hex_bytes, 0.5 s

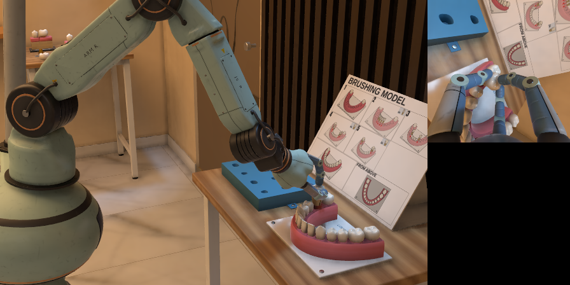R 233 555 1143, 64 61 47, 76 -39 -52, 18, tips 0 -22 147, 5 4 140, -19 14 147. Base. Camera 658, -1 36 93, 100 2 0

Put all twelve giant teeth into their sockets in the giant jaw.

7A07C684D7F3825809F958008008008037EF8087FA7EB800800800800
